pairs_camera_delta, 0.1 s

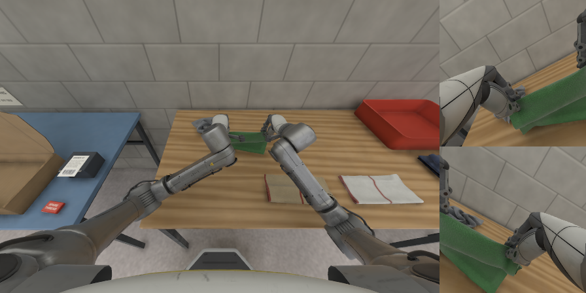R 215 -74 697, -14 29 95, 3 -95 30, 3, tips 16 36 134, 27 54 136, 10 57 138, -11 53 132. L 28 -74 697, 14 29 95, 3 95 -30, 4, tips 16 -35 135, 26 -54 136, 10 -57 138, -11 -53 132. Base. Head 0 49. Camera 623, 0 -66 -75

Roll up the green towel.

R: position x=+49 y=+1 z=+0 rotation rx=-0.1 ry=+0.3 rz=+0.4 grip=-3 thumb thumb_x=+5 thumb_y=+36 thumb_z=-16 index index_x=-7 index_y=-21 index_z=-10 middle middle_x=-4 middle_y=-16 middle_z=-8 ring ring_x=+0 ring_y=-1 ring_z=-1 | L: position x=+48 y=+0 z=+0 rotation rx=-0.1 ry=+0.3 rz=+0.4 grip=-4 thumb thumb_x=+5 thumb_y=-39 thumb_z=-18 index index_x=-6 index_y=+21 index_z=-11 middle middle_x=-5 middle_y=+17 middle_z=-9 ring ring_x=+0 ring_y=+1 ring_z=-1 | base forward=+0 left=+0 turn_left=+0.0
